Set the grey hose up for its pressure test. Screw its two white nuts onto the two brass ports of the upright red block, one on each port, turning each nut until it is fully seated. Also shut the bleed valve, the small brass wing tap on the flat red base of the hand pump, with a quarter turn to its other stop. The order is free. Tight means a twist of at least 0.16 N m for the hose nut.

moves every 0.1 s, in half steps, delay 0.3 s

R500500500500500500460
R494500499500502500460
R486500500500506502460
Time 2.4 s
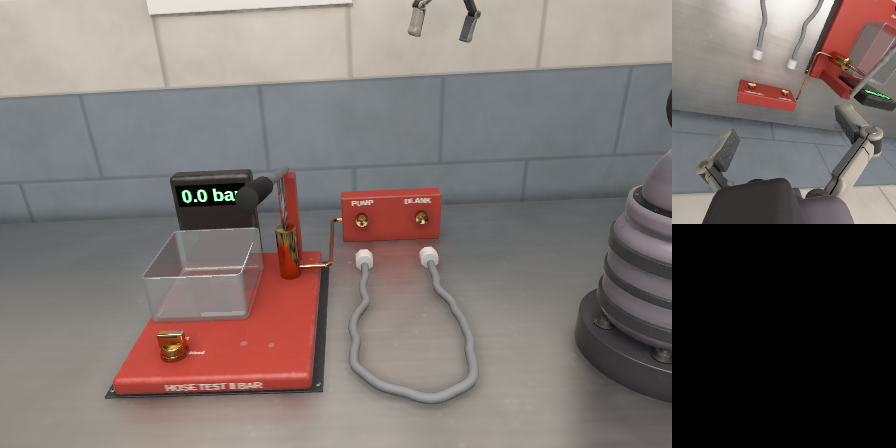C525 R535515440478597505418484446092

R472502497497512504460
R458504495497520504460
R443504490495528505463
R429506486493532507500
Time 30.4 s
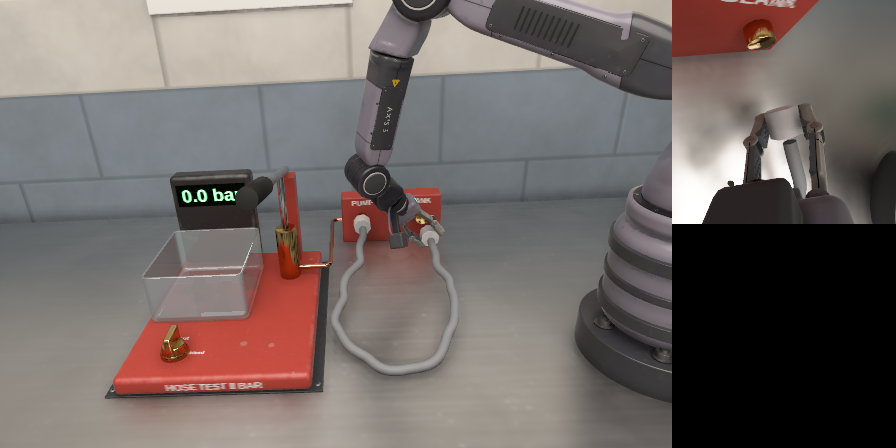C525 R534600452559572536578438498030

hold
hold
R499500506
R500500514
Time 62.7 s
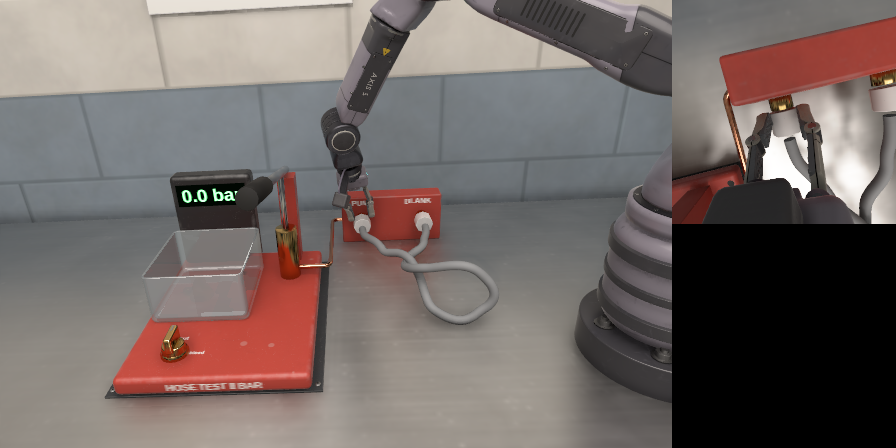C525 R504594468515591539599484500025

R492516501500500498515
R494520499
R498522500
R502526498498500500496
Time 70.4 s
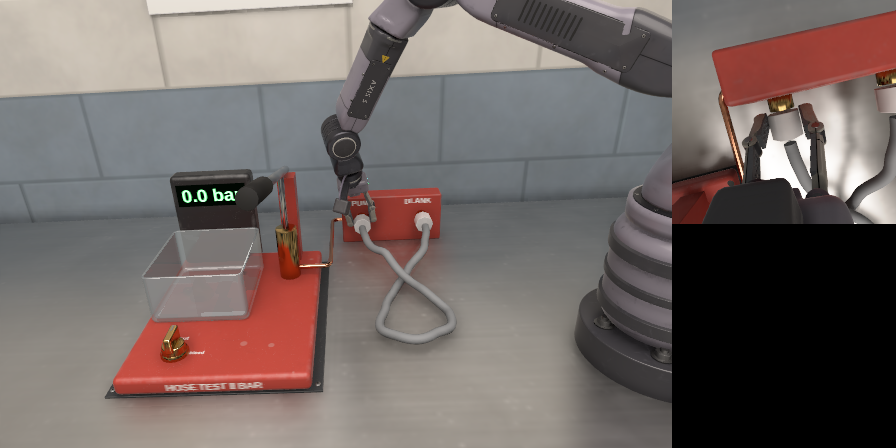C525 R504596468515591539599483500032

R508492501501502496484
R502498500
R498506502501502496504
R496512501
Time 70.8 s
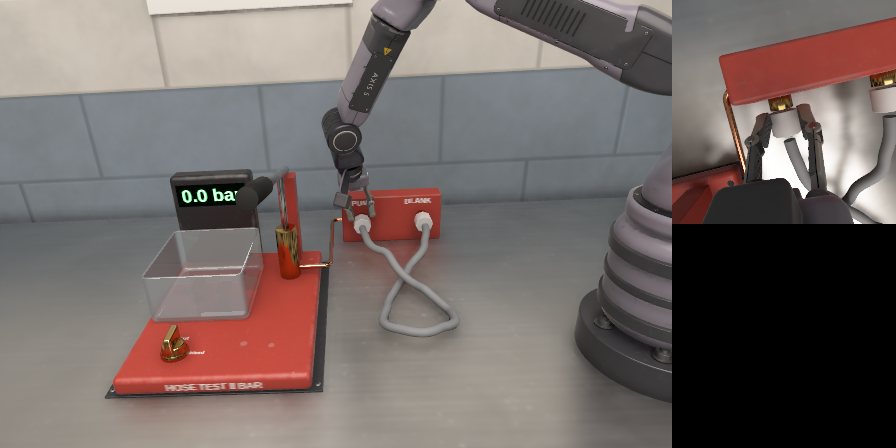C525 R504594468515591539599484500025

R492516501500500498513
R494518499
R498522498
R502526498498500502495
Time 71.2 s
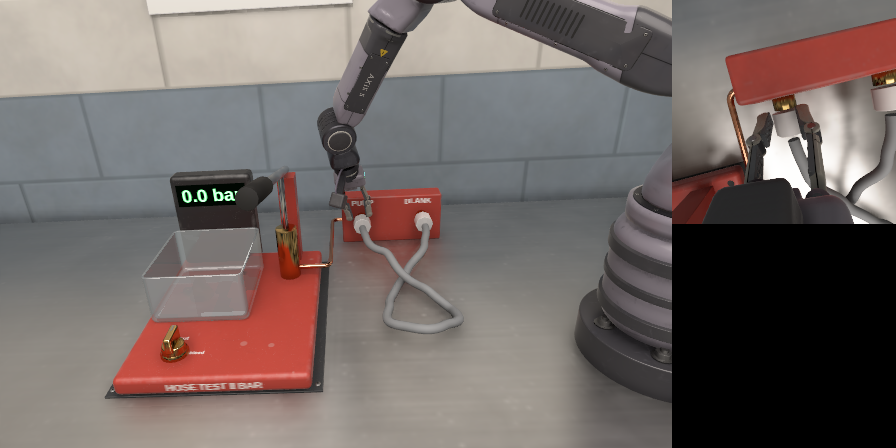C525 R503594468516590540598482499028

R504528499498500502500
R510516500
R512500498
R510490500
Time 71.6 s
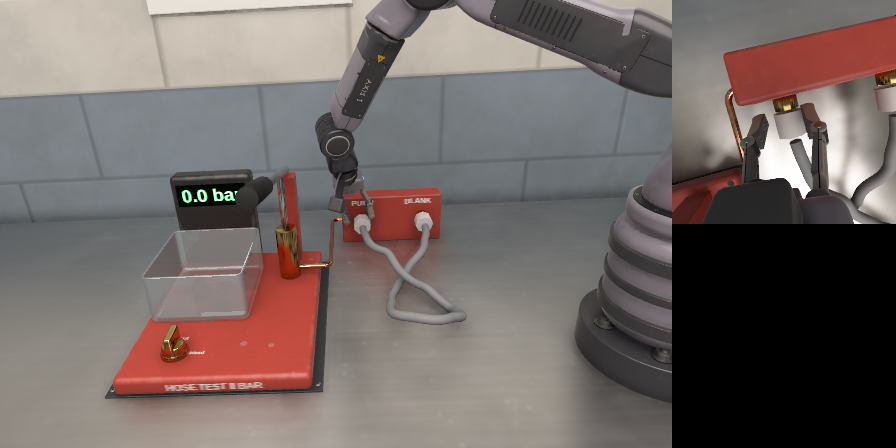C525 R503596468518590539598481499034

R510484500
R508482499
R510484500500500498491
R510488500
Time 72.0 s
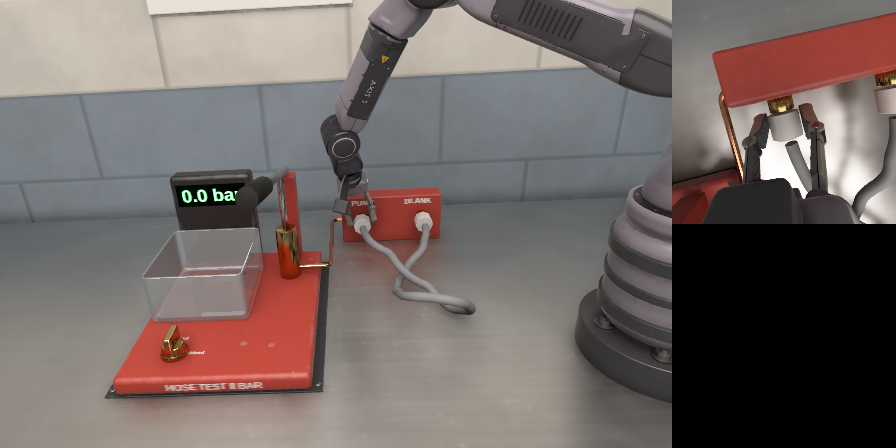C525 R504597468516591539598483500032

R508492501500502498484
R502498500
R498506500499502496505
R494512501
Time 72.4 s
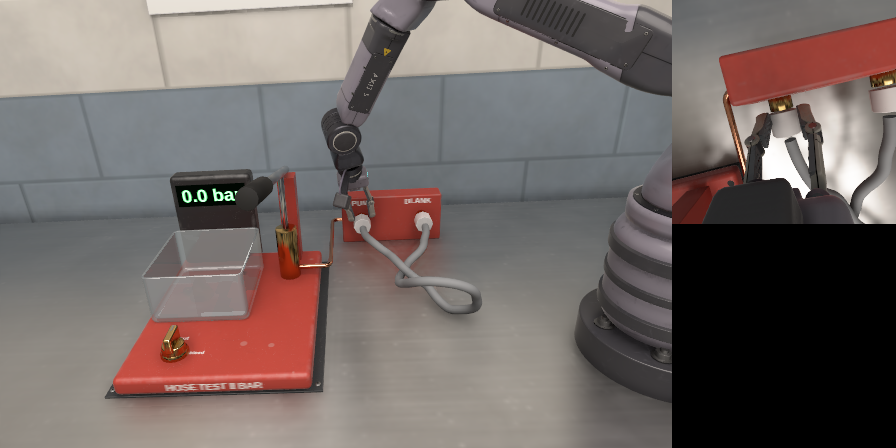C525 R504594468515591540599484500025

R492516501500500498514
R494518501
R500522500500500500497
R502524500
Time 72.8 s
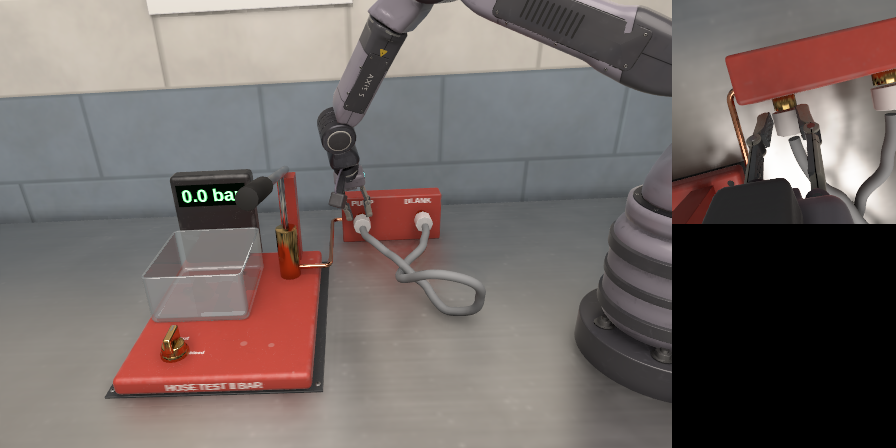C525 R503594468517591539598482499029

R502526498
R506512499
R510496500
R510488500
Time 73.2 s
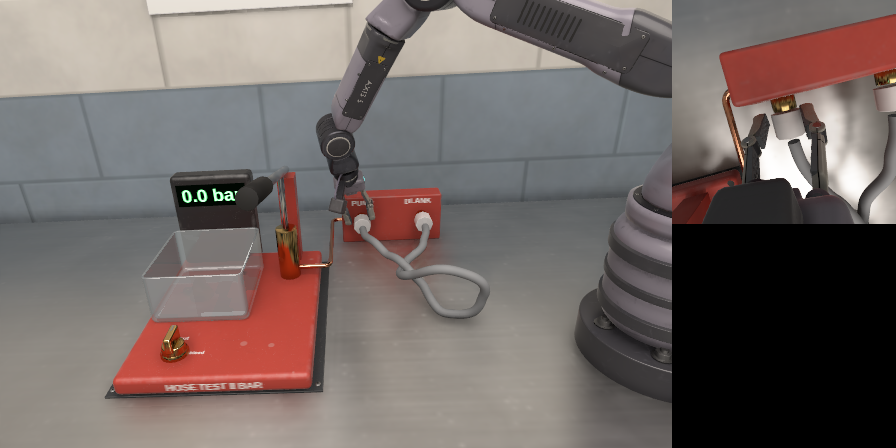C525 R504596468518590539598481499033

R508482499
R510482500
R510484500498500498492
R510488502
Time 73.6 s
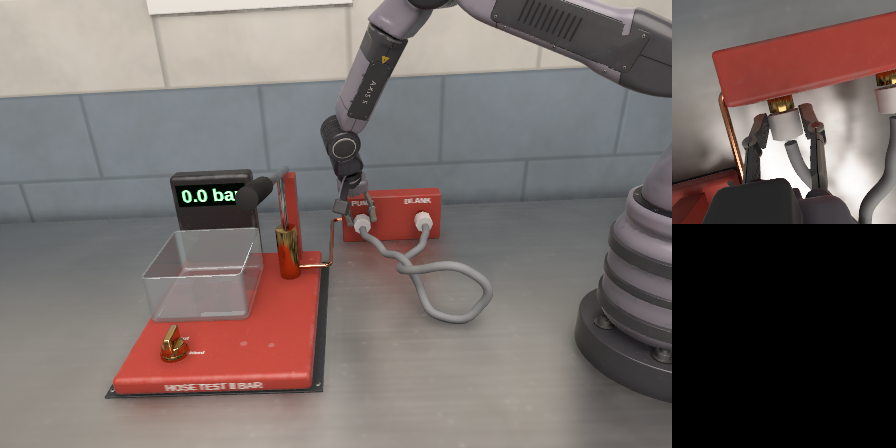C525 R504596468516591539599483500032

R508492501500500498484
R502498500
R498506502501502496504
R494512501
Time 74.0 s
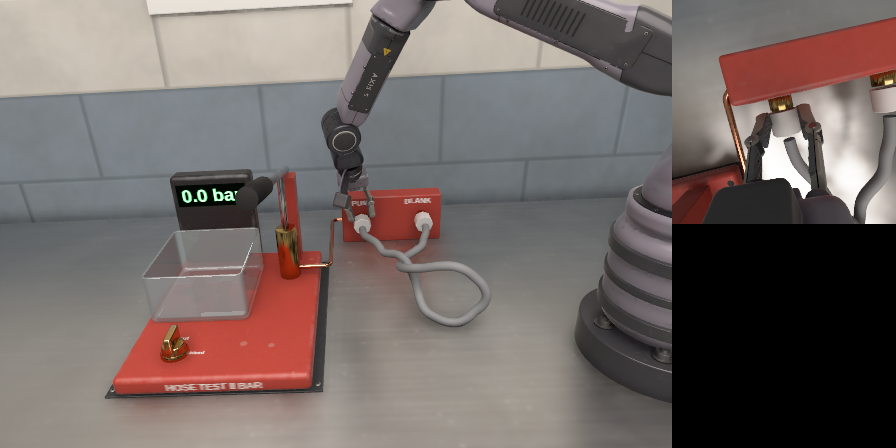C525 R504594468515591539599484500028

R492516501498500498512
R496518499
R500522500
R502526498500500500495
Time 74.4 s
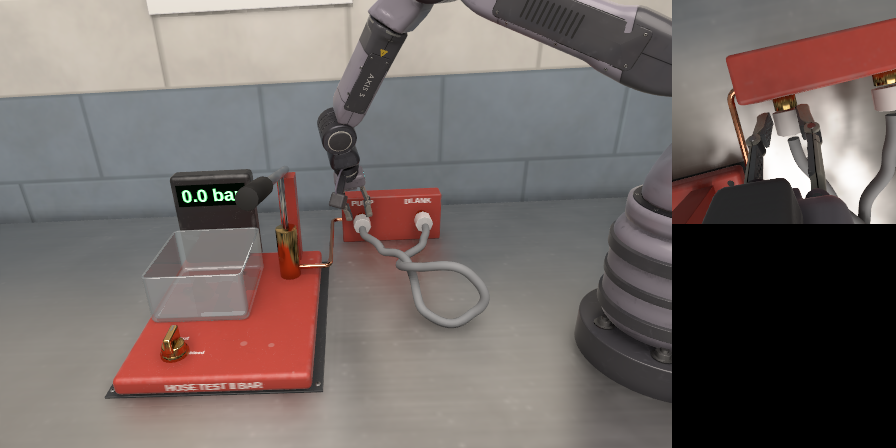C525 R503594468516590539598483499028

R502528498
R498522500
R492514499
hold
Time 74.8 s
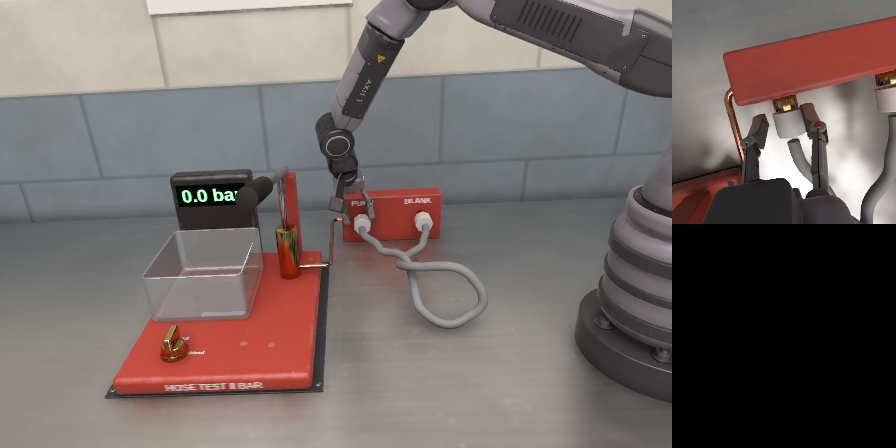C525 R503596468518590539598480499034

hold
R490508498499500506507
hold
hold
R490506498499498504500
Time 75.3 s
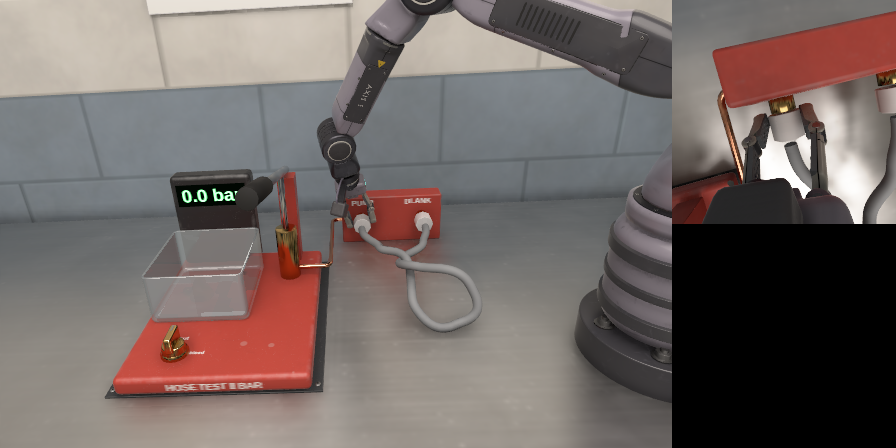C525 R504598468519590539598480499033

hold
R492506499
R498506500
R500506500499498506490
R500506500499500508500
R500502500499500516500
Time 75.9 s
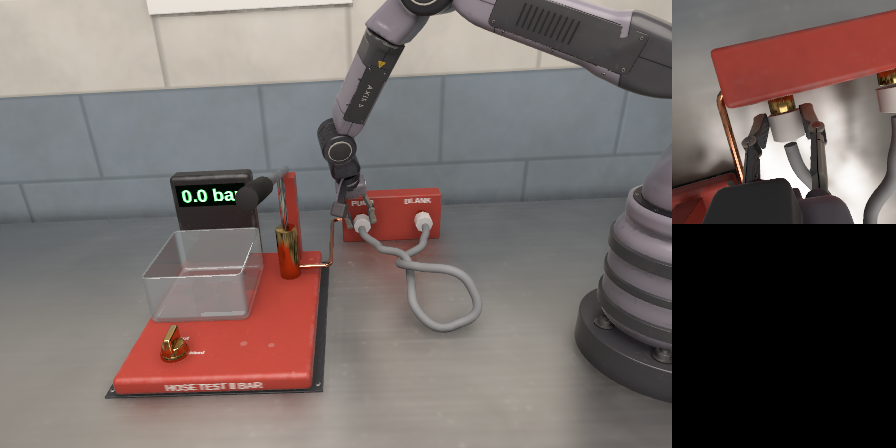C525 R504598468518590539598480499032

R502502502502500527500
R502502502501500533500
R502500502500500535500
R502500502501500533490
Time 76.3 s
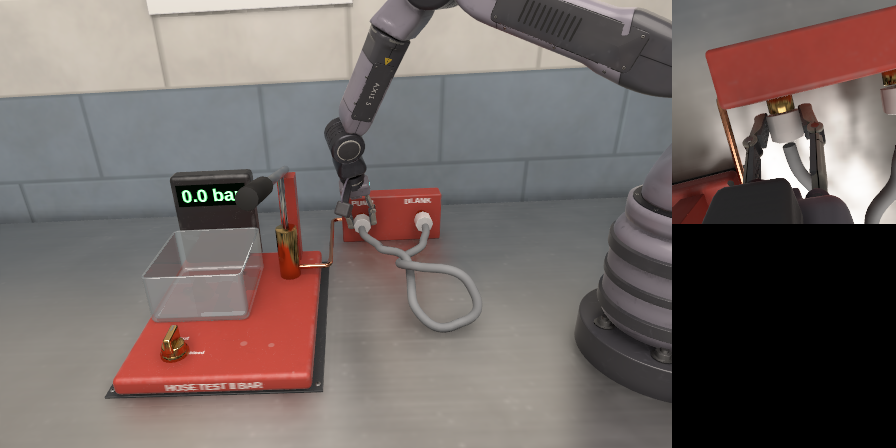C525 R504598468513591539599486499031

R500502502501500529500
R499500504500500522500
R500502502500500522500
R499502504500500522500
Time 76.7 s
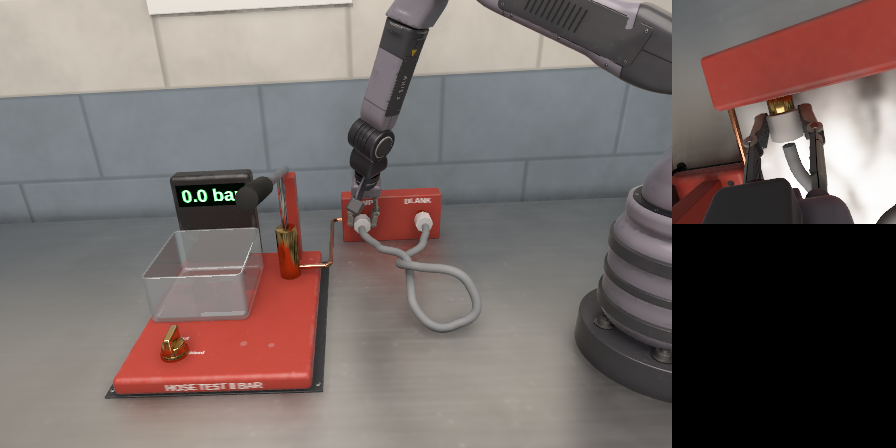C525 R505598468490591540599512499031

R500502502500500522500
R500502502500500524500
R500502502499500528500
R500502502501500533500
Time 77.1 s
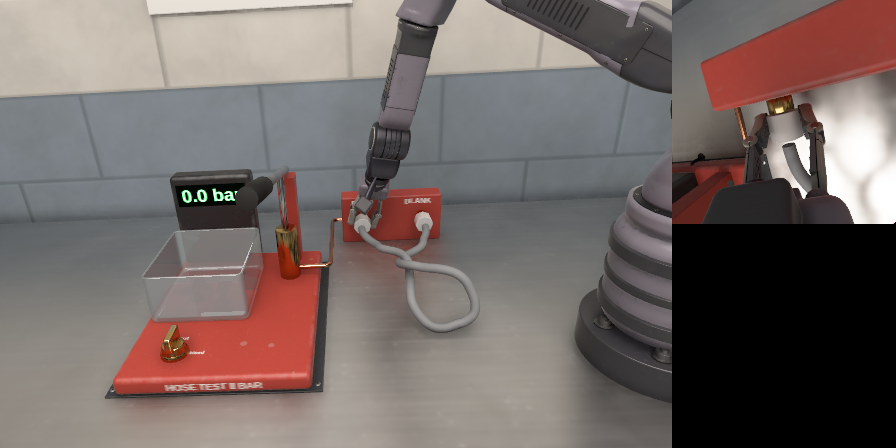C525 R506598468476589540596526499031

R500502502500500536500
R500502502500500538500
R500502502500500536500
R500502502500500536500
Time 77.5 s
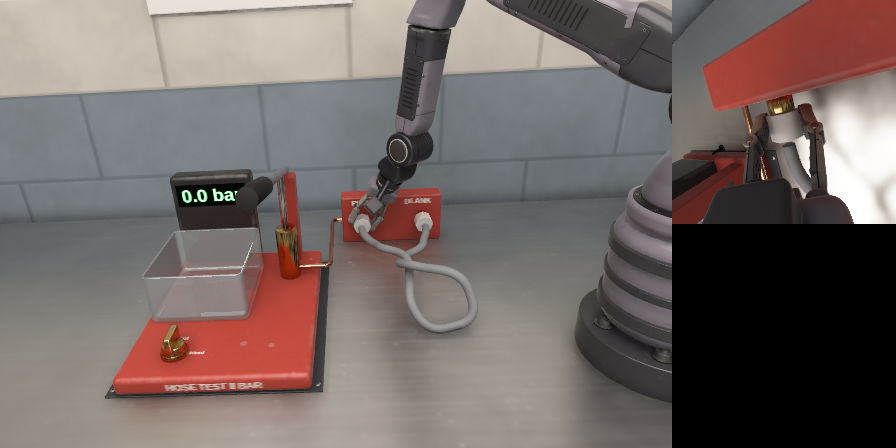C525 R506599468459582540589545499031

R498502500498500534500
R498502500499500530500
R498502500500498524500
R498502500499498520500
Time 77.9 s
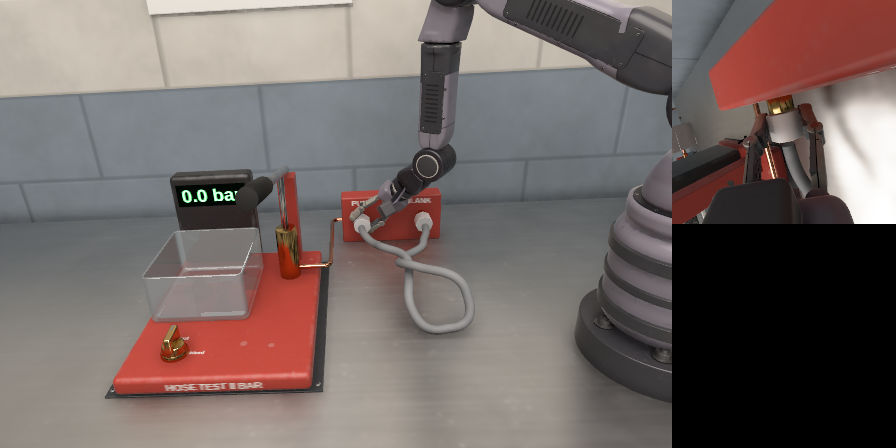C525 R507599468439569540575567499031

R498500500500500514500
hold
hold
R496500501500500486500
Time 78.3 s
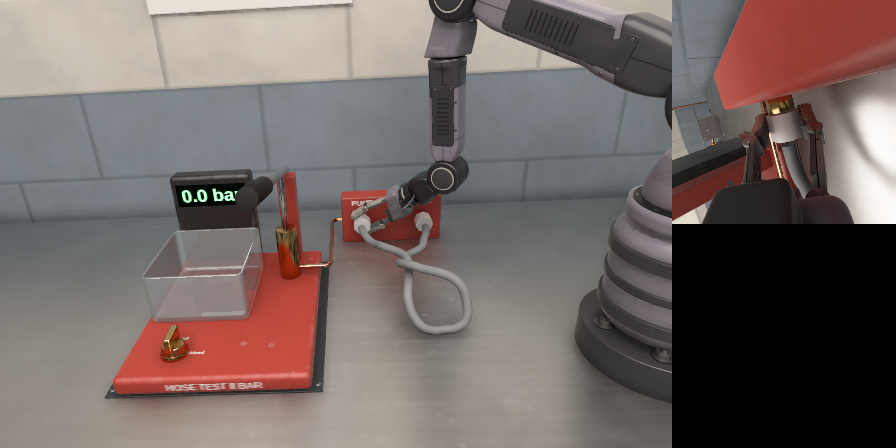C525 R507599468429558540563578500031

R496498501501500472500
R494498501500500465500
R494500501500500464500
R496500501500500464500
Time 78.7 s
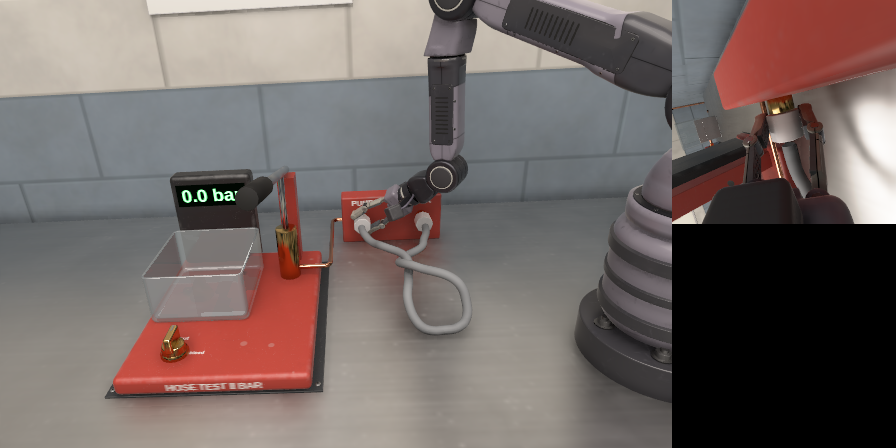C525 R507599468433562540568573500031

R495500503500500464500
R495500503502500464500
R495500503502500466500
R497500504501500470500
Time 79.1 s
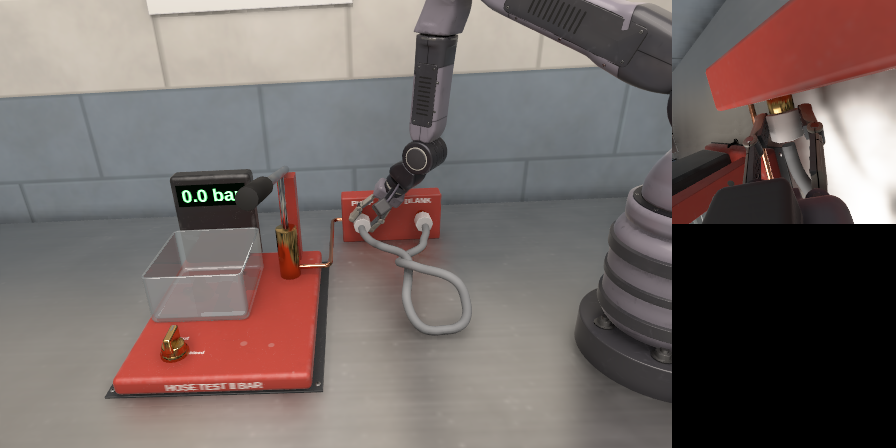C525 R506599468452578539585553500031

R497500504502500476500
R497500504502500478500
R497500504501500480500
R497500504501500480500
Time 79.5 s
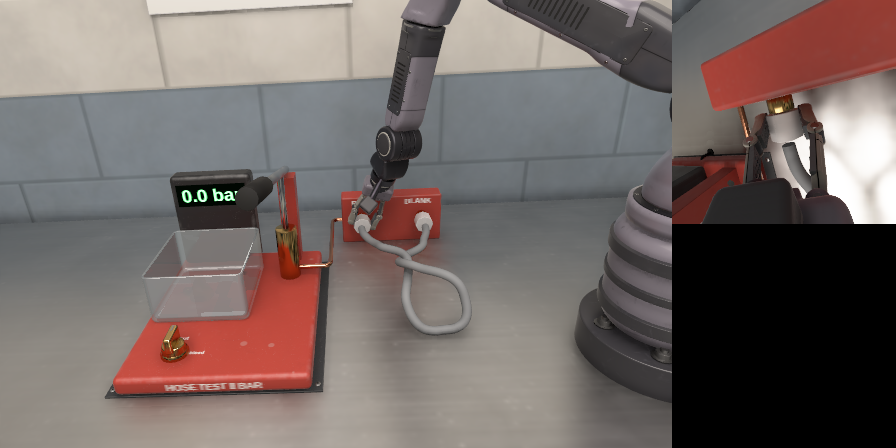C525 R506598468472588539595531499031

R497500504501500480500
R497500504501500480500
R495500503502500474500
R495500503502500466500
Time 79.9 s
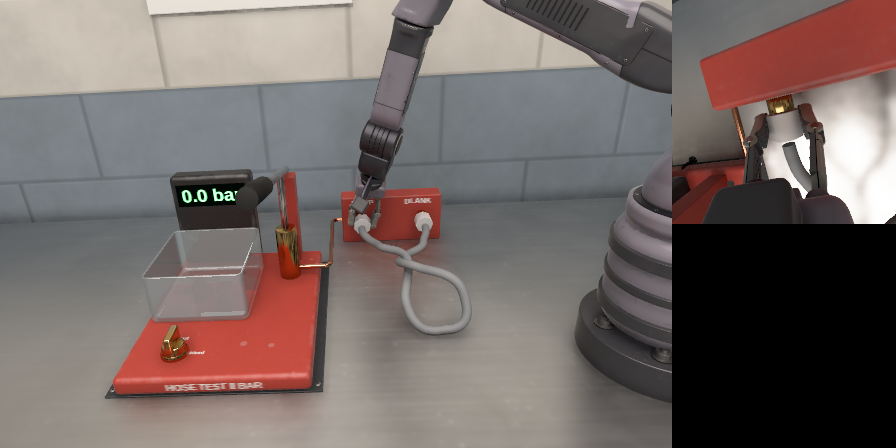C525 R505598468485591539599516499031

R495502503500500464500
R496502501500500465500
R498502502499500480500
hold
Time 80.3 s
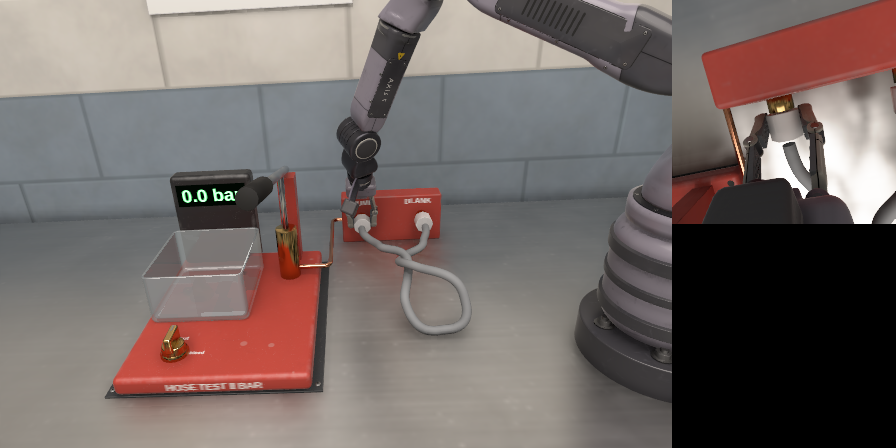C525 R505598468505592539600495499031

R500502502500500500500
hold
R500500502500500500509
R504494501
R508486501
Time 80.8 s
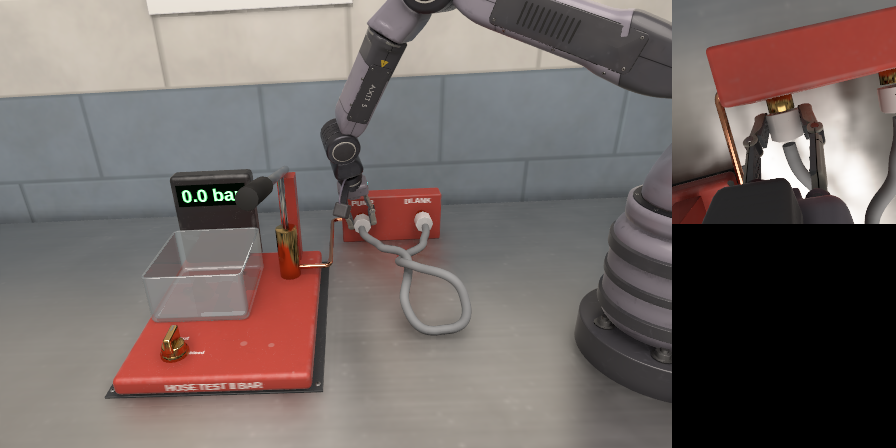C525 R504598468517591539598482499030

R508480501
R508478501
R508480501
R510484502500500498490
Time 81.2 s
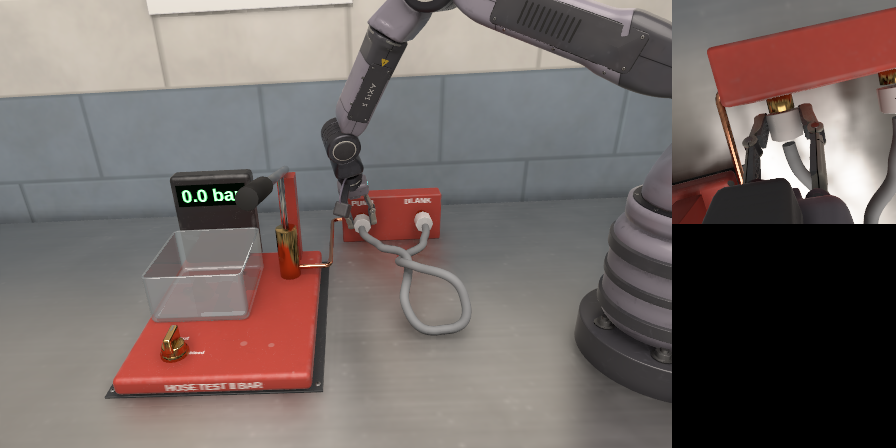C525 R504598468516591539599483500032

R510486502
R508490501501502496485
R504498501
R500506500501502496504
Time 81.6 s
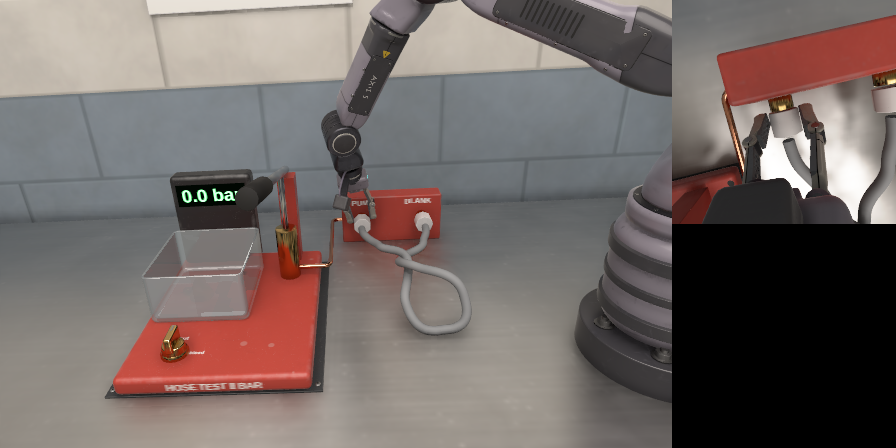C525 R504595468515591539599484500031

R496512501
R494516501500500498514
R496520501
R500524500
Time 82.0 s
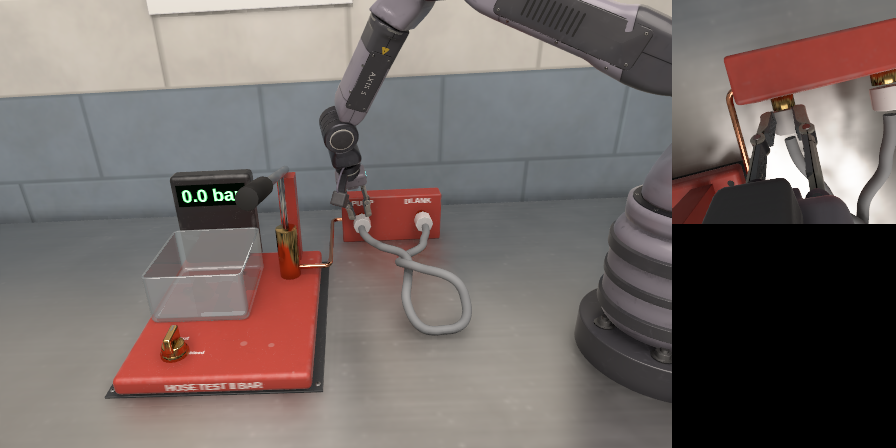C525 R503593468516591539599483499019

R502528498498500500494
R503534496
R501534496
hold
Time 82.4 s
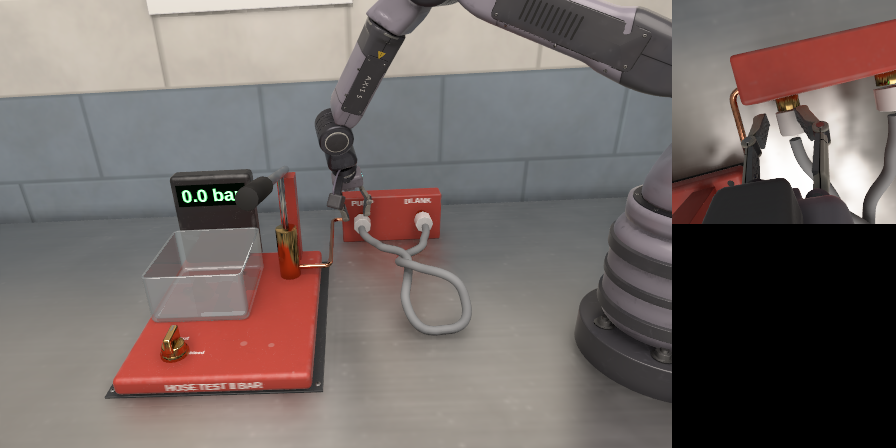C525 R502594469517590540598482499034

hold
hold
hold
hold
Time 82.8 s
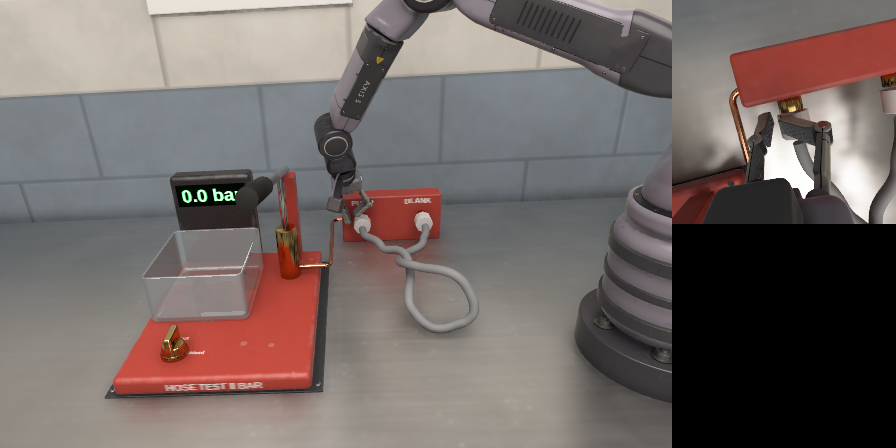C525 R502597469517590539598482500022

R504502499500500500507
hold
hold
R504502501
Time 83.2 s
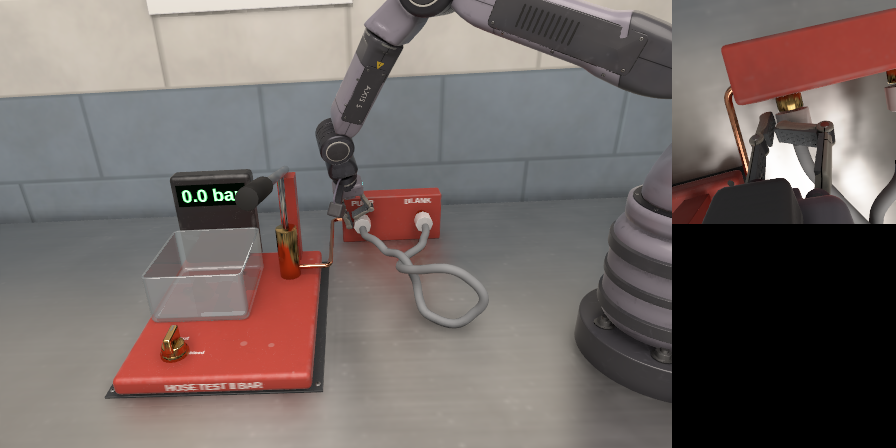C525 R502598468516591539598482499021

hold
R504500501500500500511
R506484501
R510470500500500498500
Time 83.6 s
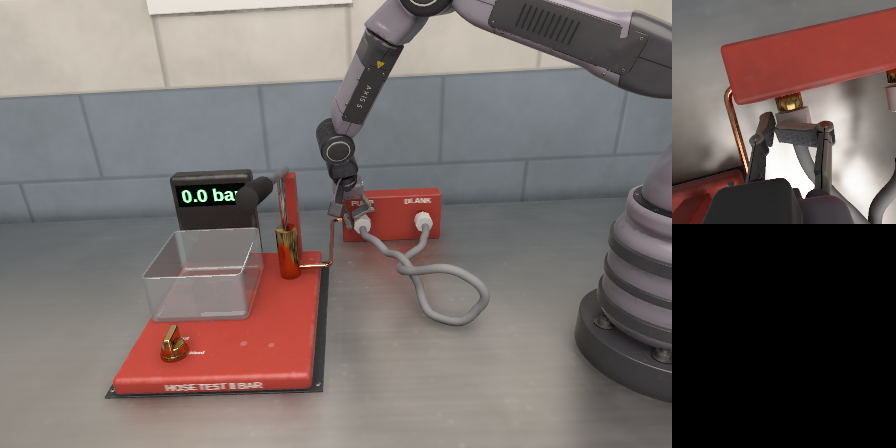C525 R502598468516591539598483499021

R502460500
R498464500
R496478499
R498492500
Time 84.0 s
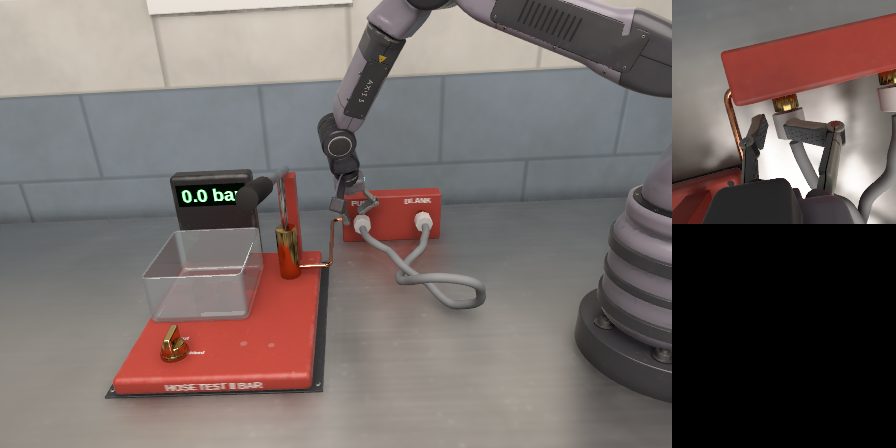C525 R503595468516591539598482499036

hold
hold
hold
R502512498500500500497
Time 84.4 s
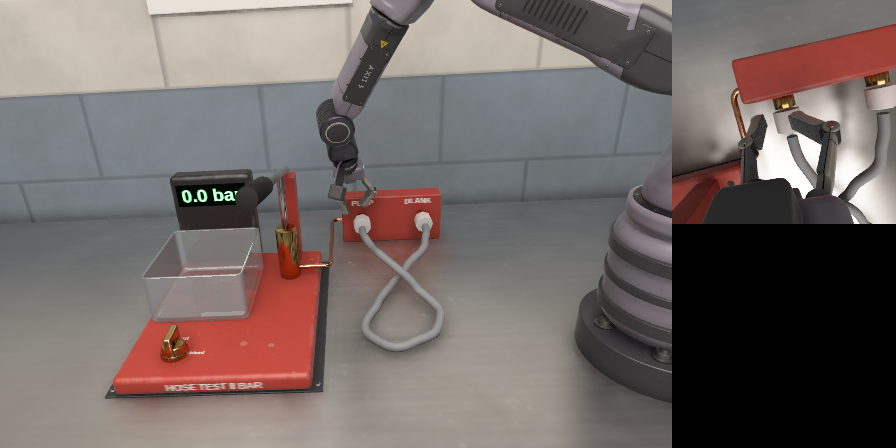C525 R503590468517591539598482500039

R504524499500500500492
R506532499
R506530499500500500494
R506522499
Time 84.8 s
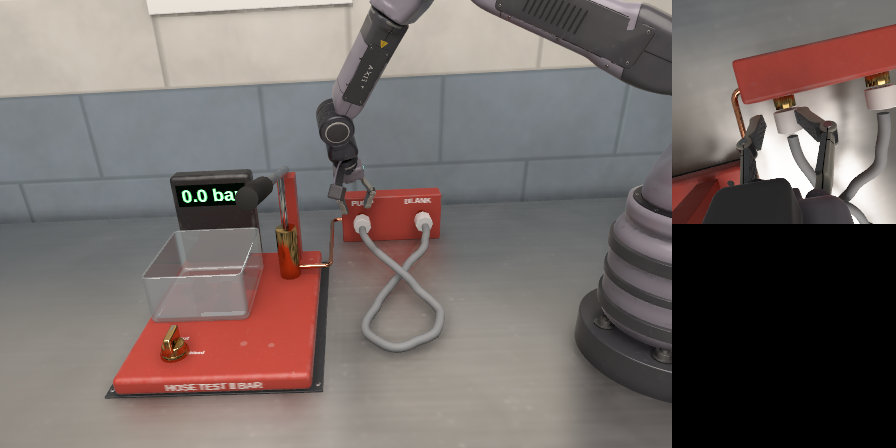C525 R503591468517591539598482499040

R506522499500500502493
R506514499500500502492
R508508501
R510502502
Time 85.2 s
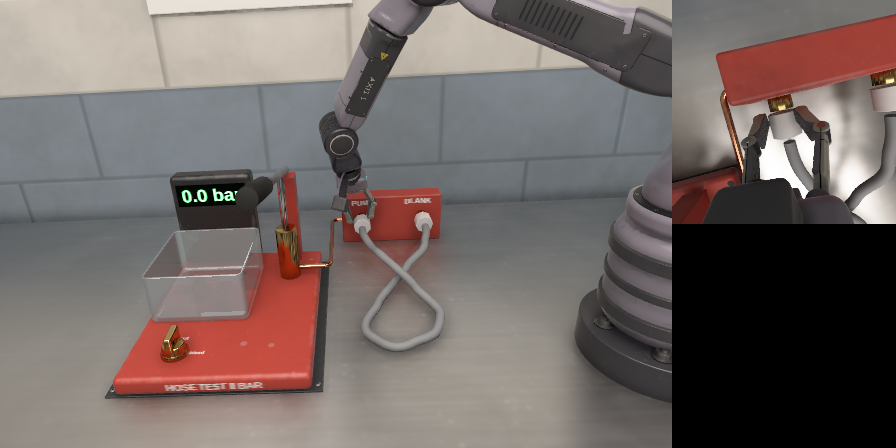C525 R504595468517590539598482499034

R510496502
R510492502
R510490502501500496493
R510492502
